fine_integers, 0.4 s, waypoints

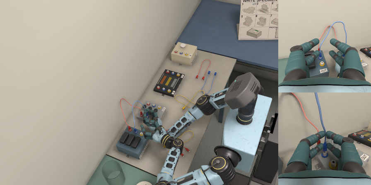R 625 -74 83, 84 -54 6, -54 -84 0, 0, tips 19 -5 132, 19 11 131, -19 12 131, -19 -9 130. L 547 70 189, 97 -26 -2, -26 -97 0, 26, tips 18 21 131, 19 -21 131, -19 -21 131, -19 21 131. Base. Camera -11 815 1615, 38 -51 -77, -88 -45 -13
62471,-7415,8270,18398,-5355,19490,0,1865,-490,13162,1857,1069,13118,-1857,1162,13052,-1857,-948,13011,54701,6960,18904,21060,-2760,20575,2585,1848,2101,13136,1857,-2104,13100,-1857,-2078,13114,-1857,2083,13125,0,0,0

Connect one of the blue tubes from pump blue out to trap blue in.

62415,-7103,7903,19116,-5540,18895,0,1857,2828,10618,1857,-3447,9263,-1857,-3125,9474,-1857,3274,9445,54712,6960,18894,21059,-2759,20575,2535,1847,2103,13133,1857,-2112,13095,-1857,-2113,13108,-1857,2113,13118,-7,-26,-1
